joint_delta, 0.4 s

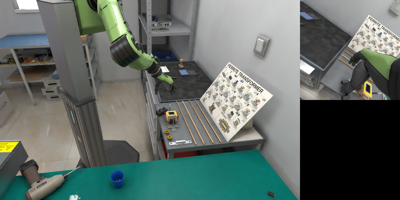R joints -50 57 127 -55 85, 259 -361 970, -3 8 -100, 84 -53 -6, 74, tips 15 2 124, 24 91 125, 7 91 125, -10 40 66. Torso joints 905. Base. Camera -424 -1002 1519, 56 63 -54, 74 -67 -1

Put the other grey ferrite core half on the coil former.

R443561433660509499t500500500i500500500m500500500r500500500 B500500500
